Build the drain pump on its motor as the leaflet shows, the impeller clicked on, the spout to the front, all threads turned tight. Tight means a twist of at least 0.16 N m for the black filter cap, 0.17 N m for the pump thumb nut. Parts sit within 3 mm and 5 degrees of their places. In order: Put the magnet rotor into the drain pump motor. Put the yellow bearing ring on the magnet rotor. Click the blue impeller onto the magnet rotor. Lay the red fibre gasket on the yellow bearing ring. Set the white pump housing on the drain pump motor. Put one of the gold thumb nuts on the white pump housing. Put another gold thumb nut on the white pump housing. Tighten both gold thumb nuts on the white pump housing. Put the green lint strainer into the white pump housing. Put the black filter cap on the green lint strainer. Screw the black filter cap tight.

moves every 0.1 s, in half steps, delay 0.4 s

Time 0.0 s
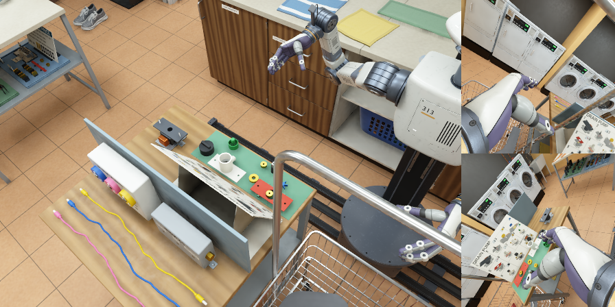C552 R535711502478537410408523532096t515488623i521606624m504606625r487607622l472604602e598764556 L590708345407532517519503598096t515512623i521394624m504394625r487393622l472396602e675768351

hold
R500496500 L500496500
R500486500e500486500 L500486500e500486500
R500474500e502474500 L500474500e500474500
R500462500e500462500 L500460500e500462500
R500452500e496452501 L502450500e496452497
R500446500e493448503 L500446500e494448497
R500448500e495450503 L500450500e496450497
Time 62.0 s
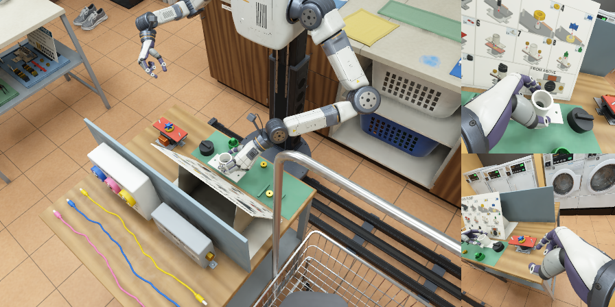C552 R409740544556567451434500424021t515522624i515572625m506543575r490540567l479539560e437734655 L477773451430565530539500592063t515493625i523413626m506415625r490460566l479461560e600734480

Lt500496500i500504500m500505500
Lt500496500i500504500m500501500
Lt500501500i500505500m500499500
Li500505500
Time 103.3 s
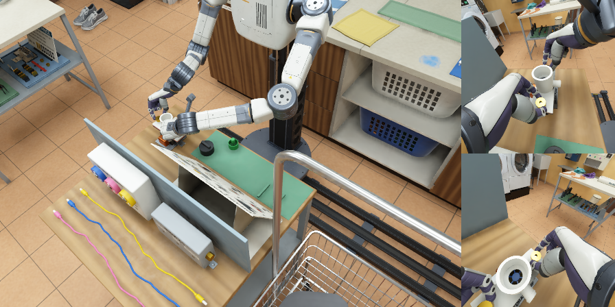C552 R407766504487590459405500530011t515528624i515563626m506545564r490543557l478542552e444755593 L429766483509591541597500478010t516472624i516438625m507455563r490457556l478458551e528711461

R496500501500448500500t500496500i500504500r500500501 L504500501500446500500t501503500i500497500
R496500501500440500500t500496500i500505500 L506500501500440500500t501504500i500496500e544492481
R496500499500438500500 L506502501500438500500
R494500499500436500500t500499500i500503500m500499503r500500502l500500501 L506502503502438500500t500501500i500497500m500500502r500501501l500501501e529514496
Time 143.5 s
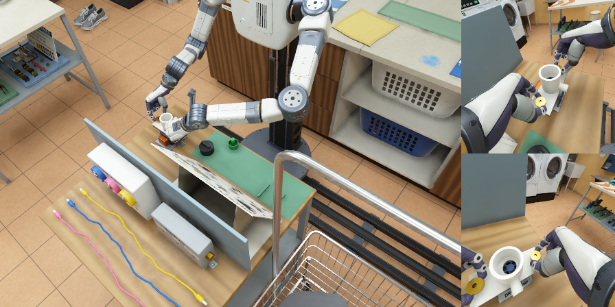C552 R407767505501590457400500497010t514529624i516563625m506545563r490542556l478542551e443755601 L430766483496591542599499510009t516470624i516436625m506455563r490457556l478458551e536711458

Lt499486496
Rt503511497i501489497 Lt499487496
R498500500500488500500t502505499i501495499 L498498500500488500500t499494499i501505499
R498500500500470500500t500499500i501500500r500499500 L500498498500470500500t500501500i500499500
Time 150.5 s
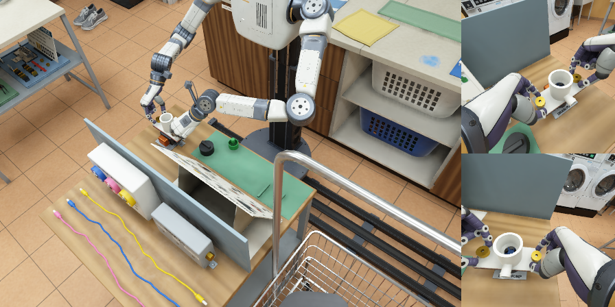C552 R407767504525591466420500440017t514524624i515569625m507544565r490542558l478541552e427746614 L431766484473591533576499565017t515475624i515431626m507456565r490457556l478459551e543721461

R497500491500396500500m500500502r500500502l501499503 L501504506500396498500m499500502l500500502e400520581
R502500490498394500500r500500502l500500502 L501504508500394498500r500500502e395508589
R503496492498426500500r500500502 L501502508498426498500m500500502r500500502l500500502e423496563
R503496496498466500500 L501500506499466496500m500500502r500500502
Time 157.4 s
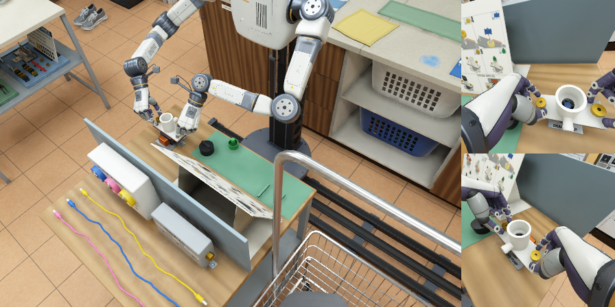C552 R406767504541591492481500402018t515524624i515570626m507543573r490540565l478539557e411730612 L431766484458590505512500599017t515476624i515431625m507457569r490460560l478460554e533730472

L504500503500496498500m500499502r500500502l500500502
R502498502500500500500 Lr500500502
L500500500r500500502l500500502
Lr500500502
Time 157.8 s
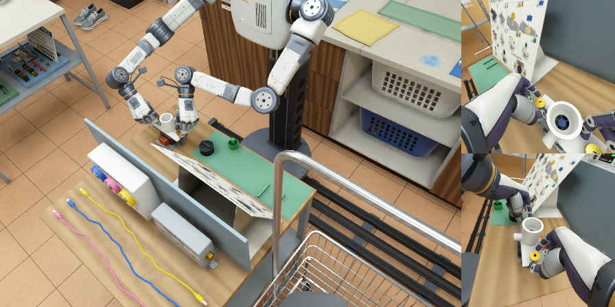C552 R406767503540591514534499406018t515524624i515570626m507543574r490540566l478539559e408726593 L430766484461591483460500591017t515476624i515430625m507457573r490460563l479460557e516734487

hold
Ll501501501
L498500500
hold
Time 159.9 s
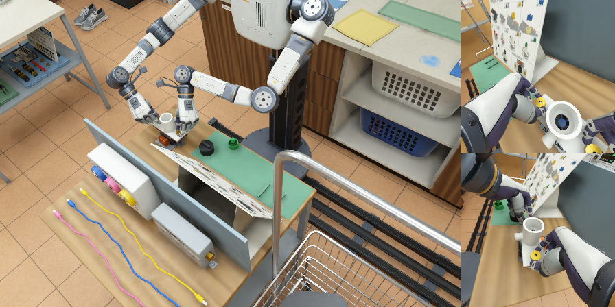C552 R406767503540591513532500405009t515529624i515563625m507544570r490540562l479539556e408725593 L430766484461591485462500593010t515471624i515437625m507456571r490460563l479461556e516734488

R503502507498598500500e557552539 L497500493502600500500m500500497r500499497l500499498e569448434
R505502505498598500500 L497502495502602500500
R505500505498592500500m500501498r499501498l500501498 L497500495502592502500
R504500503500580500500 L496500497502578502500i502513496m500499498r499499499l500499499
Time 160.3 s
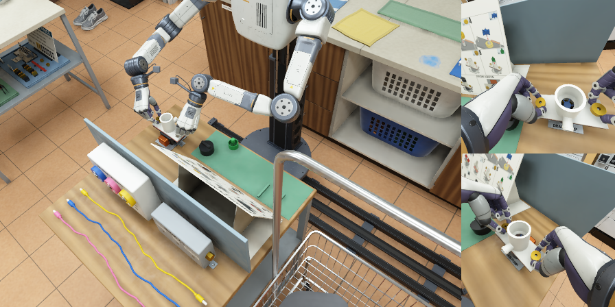C552 R406767504539591485463500407009t514529624i515563625m507544567r490540559l479540554e413734612 L430766484460591513530500595010t515471624i515437625m507456567r490460560l479461554e532730472

R504500503500570500500 L496500497502568500500
R504500503500566500500t503514496r500502499 L494500497500566500500
R504500501500566498500 L494500499500564500500r500498499l500499499
R504500501500566498500 L494500499500564500500
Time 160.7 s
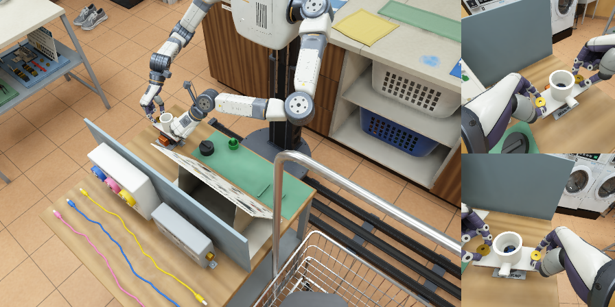C552 R407767504521590463414499449009t514529624i515563625m507544564r490541557l478541552e426745616 L430766483477591535582499557009t516470624i515436625m507456564r490459557l479460552e542719460

R504500499502564500500e547518432 L494500499502564500500
R504500499502562500500e531506434 L494500501502564502500
R504500499502544500500 L498500502502544502500
L500500502500520502500
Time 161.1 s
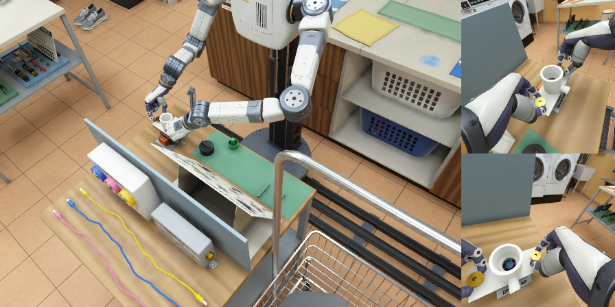C552 R407767504503590457400500494010t514529624i515563625m507545563r490543556l478542551e440754606 L430766483495591542599499514010t516470624i515436625m507455563r490458556l478458551e538710457

hold
hold
hold
hold
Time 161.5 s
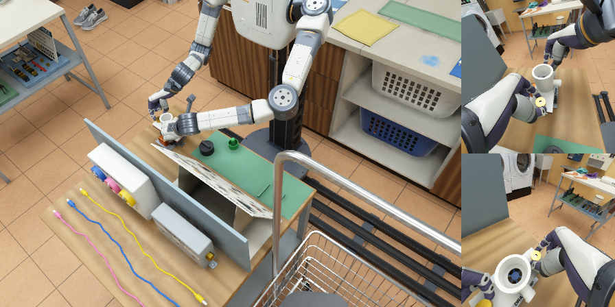C552 R407767504488590459404500528010t514529624i515563625m507545563r490543556l478542551e447756594 L430766483509590542598500479010t516471624i515437625m507455563r490457556l478458550e529712461

hold
R500498500 L502500502t499488496
hold
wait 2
R500498500500482500500t502509498i501492498e480496523
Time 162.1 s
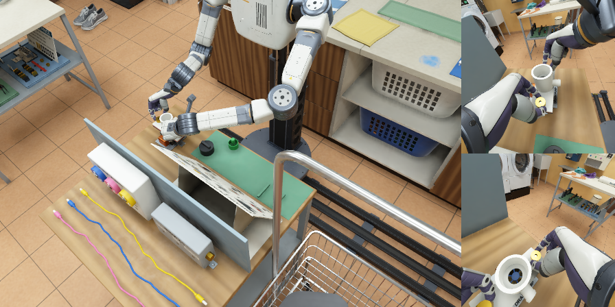C552 R407767504487591459404500530010t514529624i515563625m507545563r490543556l478542551e447756593 L430766483509591541597500478010t516471624i515437625m507455563r490457556l478458550e529712461

R498498502500458500500t500501500i500499500
R494498501500424500500t500498500i500502500
R492498499500400500500t500496500i500503500e418460598
R492500499500390500500i500503500e402440596
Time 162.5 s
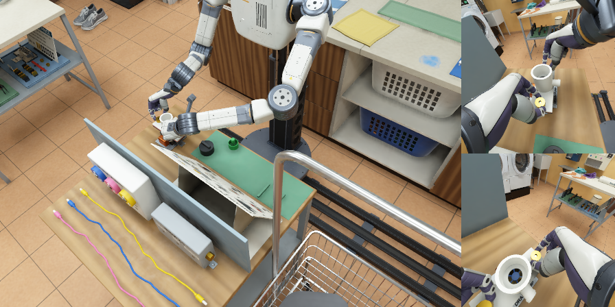C552 R407767504487591460404500529010t514529624i515563625m507545563r490543556l478542551e447756593 L430766484509591541597500478010t514470624i515436625m507455563r490457556l478458550e529712461

R492500497500390500500t500497500e399424575
R495500495500392500500i500502500m500499504r500498504l500499503e406420546
R495498495498400500500i500502500m500500506 L502500500
R495498495500404498500m500500506r500498507l501498506
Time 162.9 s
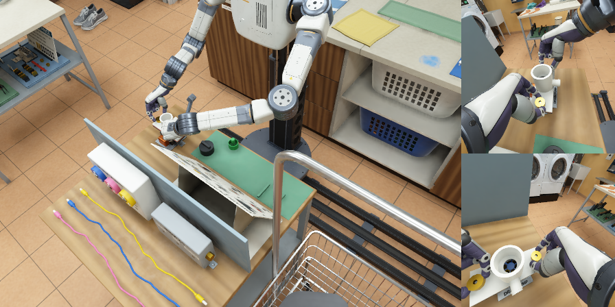C552 R407767504507591459402500482013t515527624i515566625m507545563r490543556l478542551e436752607 L430766484509591541597500478010t514470623i515436625m507455563r490457556l478458550e529712461

R495498493500404498500m500500503r500500504
R497500491500402500500m499500502r500500504l500500503 Lt502488497
R499500492500394500500m499500502r500500502l500500502
R504496490498398500500r500500502l500500502
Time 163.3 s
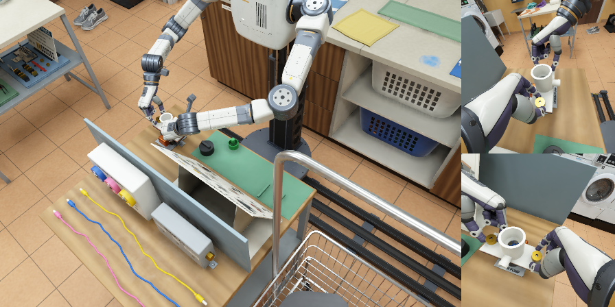C552 R407767504533591475440500420017t515524624i515568625m507544566r490542558l478541553e417737617 L430766484509591541598500478010t514470623i515436625m507455563r490457556l478458550e529712461

R503494492498434500500m500500502r500500502
R502498498498474500500m500500502
Rm500500502r500499501l501500501
R499500504500500500500m500500502r500499501
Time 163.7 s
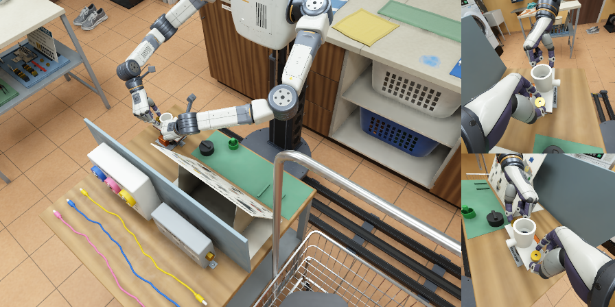C552 R406767504541591503505501400018t515524624i515569625m506544570r490541564l478540557e409729603 L430766484509591541598500478010t514470623i515436625m507455563r490457556l478458550e529712461

Rt501501500i500499500m500500502
Rt501505500i500495500
hold
Rt500504500i500495500
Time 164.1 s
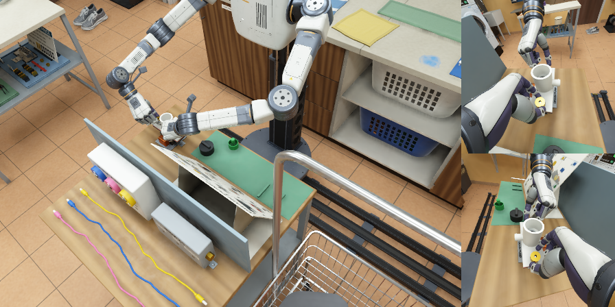C552 R407766503539591514535499406018t515524624i515570625m506544572r490541565l479539559e408726593 L430766484509591541597500478010t514470624i515436625m507455563r490457556l478458550e529712461

Rt500501500i500498500
Rt500505498i500495498m500500499r500500499l500500499
Rt501511497i502490497m500500497r500500497l500500497
Rt501513496i502488496
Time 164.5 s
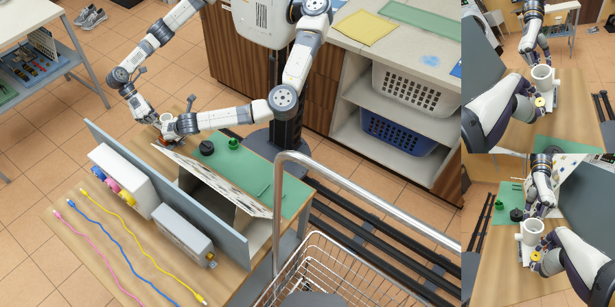C552 R407767503540591514534500406013t515527624i515566626m506544574r490540566l479539560e408726593 L430766484509591541597500478010t514470624i515436625m507455563r490457556l478458550e529712461

Rm500500497r500500497
R500500502500524500500t501513497i501488497m500500497r500500497l501501498
R499500504500562500500m500500497l501501498
R499500508500590500500i501489497m500500497r500500497l501501498
R500500510498596500500m500500497r500500497l500500498
R503500509498596500500e534534578
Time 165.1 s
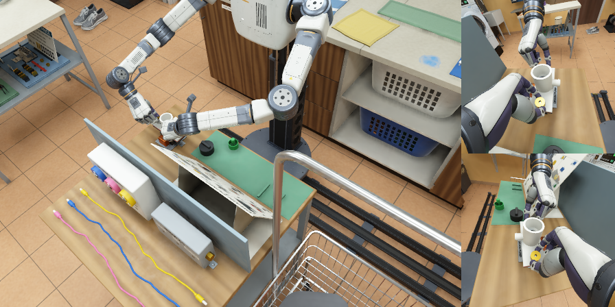C552 R406767503539591514534500406010t515529624i516563625m506544571r490540563l479539557e408726593 L430766484510591541597500478010t514470624i515436625m507455563r490457556l478458550e529712461

R505500507498596498500m500500497r500501497l500500498e548548552
R505502505500596498500
R505502505500598500500 Lt503489497i502513496
R503500505498584500500t503512497i502488496m500501498r499501499l500501499
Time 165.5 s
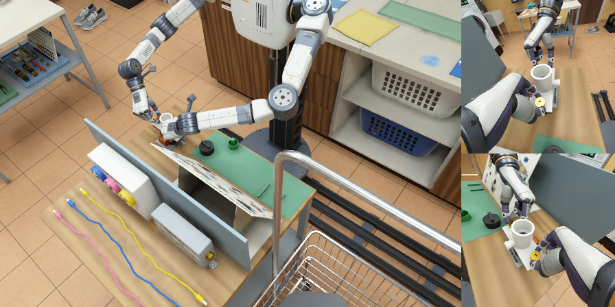C552 R406767504541591492482500402009t515529624i515563625m506544567r490540560l479540554e410730610 L430766484509591541597500478010t514470624i515436625m507455563r490457556l478458550e529712461

R502498502498548500500
hold
Rt504513497r500501499l500501499
hold
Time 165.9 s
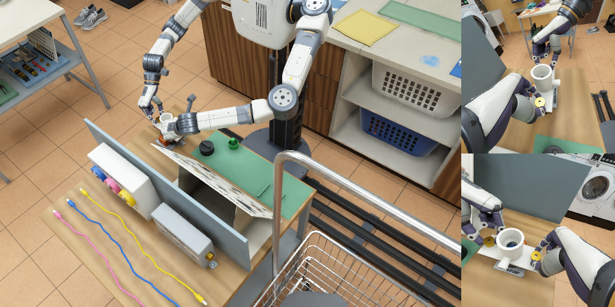C552 R407767504527591468424500435009t514529624i515563625m506544565r490541557l479540552e421740617 L430766484509591541597500478010t514470624i515436625m507455563r490457556l478458550e529712461

R500500500t504510497i501491497 Lt502491498i502510497
R500500500496490497500t501504499i500497499 L502500500504490499500t501497499i501504499
R498502500493476495500t500499500i500501500r500499501l500499501 L504500501506474499500t500501500i500499500
R496504499488456488500t500497500i500503500 L506500499510452500500t500503500i500497500
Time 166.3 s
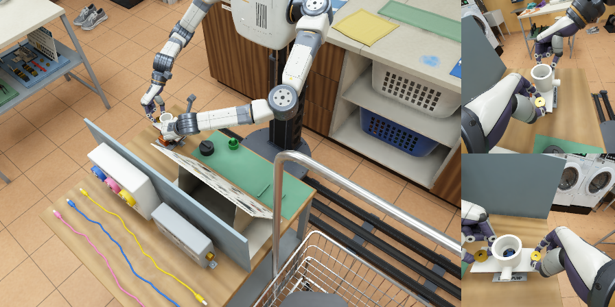C552 R406767504520590462412499452010t513529624i516563625m506545563r490542557l478542552e426745615 L430766484509591541597500478010t515470624i515436625m507455563r490457556l478458550e529712461

R494506501482440483500t500496500i500504500e470468526 L507502497514434500500t500504500i499497500
R492504501481436479500e488488502 L509502497518426501500t500503500i500498500e565520488
R490502496481436477500e492500472 L508502501517428505500e564552508
R493502493484436475500t501499500i500501500m500499505r500499502l501499502e486496447 L508502503517428507500e559572525
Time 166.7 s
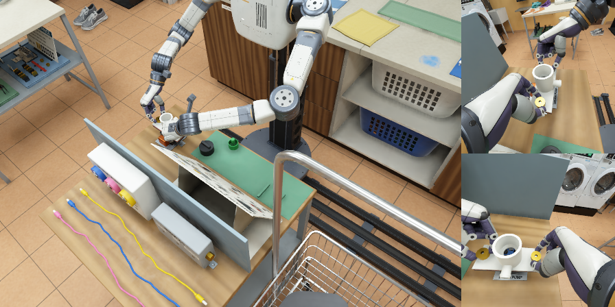C552 R407767504525589462416500445011t513528624i516564625m506545563r490542556l478542551e424743617 L430766484507590544599500485011t514471624i515435625m507455563r490457556l478458550e531712460

R493504493488436474500i500501500m500500506r500499506l500499503 L508502501515426508500e549578538
R495504493490434472500i500502500m500500506l500500504 L506502501513426510500
R495502493494438473500t501500500m500499506l500500503 L506502501511430510500
R497502491498444475500r500500502l500500503 L506502501510436512500i500502499
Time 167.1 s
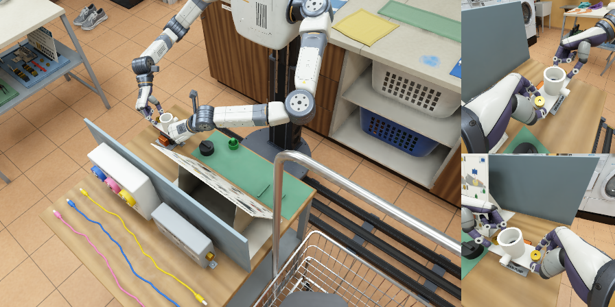C552 R406767504552580468447501415017t513525624i516568625m506545563r490541557l478541552e420740618 L431767484483584551594500533016t514474624i515431625m507455563r490457556l478458550e544717458

R499502494499452480500m500499504r500500502 L506502503508436513500i500502499
R500502498500470488500r500500502 L505504507506428515500e491580598
Rr500500502l501499502 L505504509505420517500
Rr500500502 L504504513503414519500m500501502r500501502l500501501e458560613
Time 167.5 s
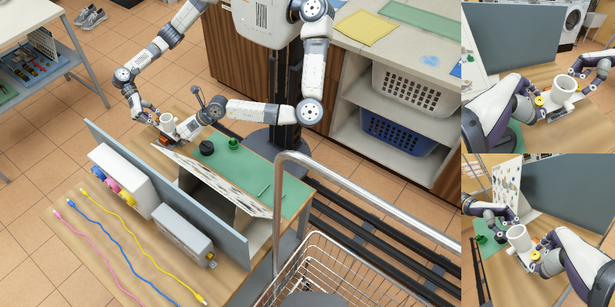C552 R406768504575565492489500401018t514524624i516570625m506544570r490540563l478541556e416736599 L431767484453578542567500574017t514474624i515431625m507455563r490457556l478458550e552733468

L502504514501412518500t501501501i500499501m500501506r500503503l500501503e440544610
R498502500 L498504512497414518500i500498501m500502507r500502506l501502506e424530610
L498506510496422515500m499501507l500501504e419512591
L497504508496450510500t500501500m499500503r500500503e444498550
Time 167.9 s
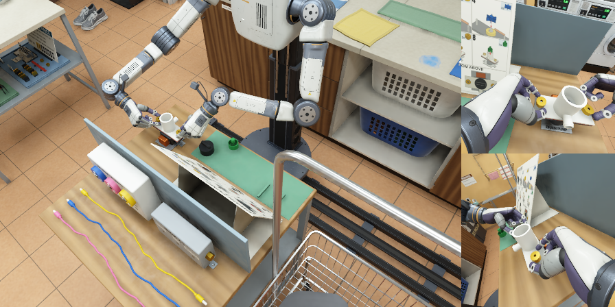C552 R406767503581557510512499401017t515524624i516570625m506543574r490540565l478540558e414730584 L431767484430569517524500597016t514475624i515432624m507455563r490457556l478458550e552749487

L497500506497480504500m500500502r500500502l500500502
Lm500500502r500500502
Lr500500502
L500502500500500500500m500500502r500500502l501500502
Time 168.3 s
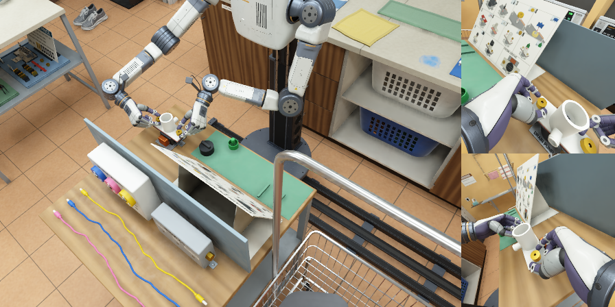C552 R406768503581558510512500401017t515524624i516570625m506543574r490540566l479539559e414730584 L432767484424559473466499594017t515476624i515431625m507457570r490459561l478460555e539756508

Lm500499502r500500502
Rt500504500i499496500 Lt500495500i500505500l501501502
R500500500500498500500 L496500499
L496502499t500495500i500505500
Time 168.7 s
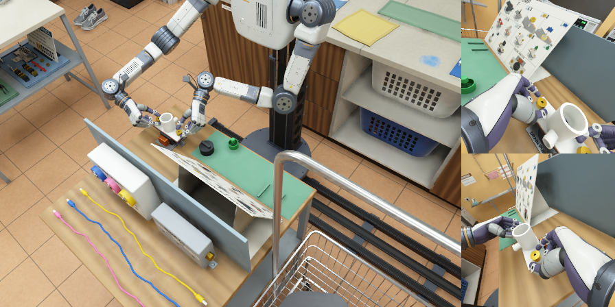C552 R406767503581558510512500401017t515524624i516570625m506543574r490540566l479539559e414730583 L432767484426558465457500590018t515476624i515430625m506457572r490459564l478460557e536755510

R498498500t500503500i500495500 L496502499t500496500i500505500
R498500500t500498500 Lt500501500i500505500
Ri500495500 Lt501492498i501509498m500500499
Rt501507499i501492498r500500499 Lt503476492i504523491m500500497r500500498l500500498
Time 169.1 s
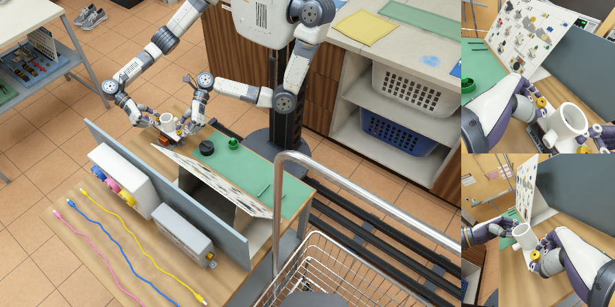C552 R406768504581558510512500401013t515527624i515568625m506543574r490540566l479539559e414730583 L431767485426558465457500590013t515473624i515433626m506457574r490459566l479461559e536755510

Rt503524493i504478491m500500498r500500497l500500498 Lt505462483i507535481r500500497
Rt505537484i507466482m500500497 Lt505460480i507537479m500500497l501500497
Rt505539482i508464480m500500497r500500497l501500497 Lt505459480i507538479m500500497r500500497l501499497
Ri508463480m500500497r500500497 Lm500500497r500500497
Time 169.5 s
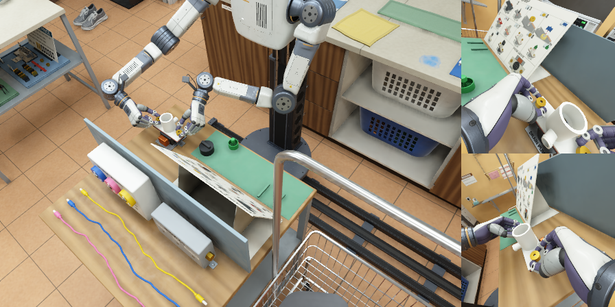C552 R406767503581558510513500401012t515526624i515564626m506543574r490540566l479539559e414729583 L431767484426558465457500590011t515472624i515436626m506456574r490459566l479461560e535755510

R500500502500504500500t505538482m500500497r500500497l501501498 L500498500498504500500t505460481m500500497l500500498
R499500504500518500500m500500497r500500497l501501498 L500500498498518500500m500500497r500500497l500500498
R499500506500532500500m500500497r500500497l500500498 L503500496500532500500
R501500508500540500500m500500497l500500498 L503500494500540500500m500500497r500499497l500499498
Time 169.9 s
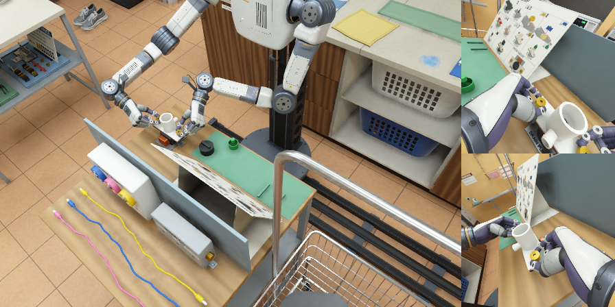C552 R406768503581558510513500401008t515530624i515562625m507543572r490540564l478539558e414730583 L431767484426558465457500590008t515470624i516438625m506456571r490459563l479461557e535755510

R501500506500538498500m500500497r500501497l500500498 L501500494500538500500e547492447
R499500504500524498500 L503498496500524500500m500500497r500499498l500499498
Ri508462479m500501498l500501498
hold
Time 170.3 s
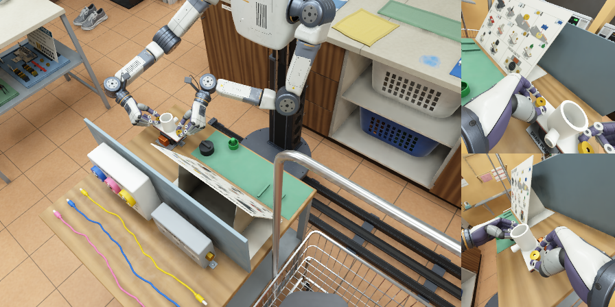C552 R406768504582558501502500400008t515530624i515562625m507543568r490540560l479540554e415733590 L431767484423558474468500595008t515470624i516438625m507456567r490460559l479460554e540756506

R500500500m500501498r499501499 Lm500499499r499499499l500499499
hold
R500500502500512500500 L500500498500510500500
R501500504500528500500r500502499l500501499 L501500496500526500500
